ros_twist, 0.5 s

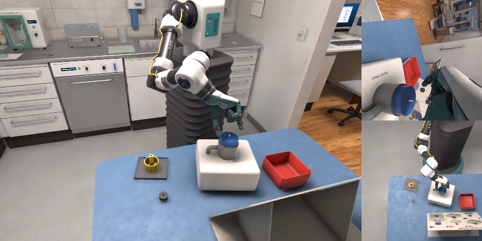R 572 -328 203, 58 -6 -81, 11 99 0, 50, tips 15 2 125, 15 91 126, 6 43 74, -10 40 66, -22 39 60. Base. Camera 969 -798 623, -69 47 -55, 55 83 2

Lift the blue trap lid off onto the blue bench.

twist: {linear: {x: 0.000, y: -0.001, z: -0.028}, angular: {x: 0.00, y: 0.00, z: 0.00}}
gripper: {position: 0.050}
thumb: {thumb_x: 0.000, thumb_y: 0.000, thumb_z: 0.000}
index: {index_x: 0.000, index_y: 0.000, index_z: 0.000}
middle: {middle_x: 0.000, middle_y: 0.000, middle_z: 0.000}
ring: {ring_x: 0.000, ring_y: 0.000, ring_z: 0.000}
little: {little_x: 0.000, little_y: 0.000, little_z: 0.000}
cmd_vel: {linear: {x: 0.000, y: 0.000}, angular: {z: 0.000}}
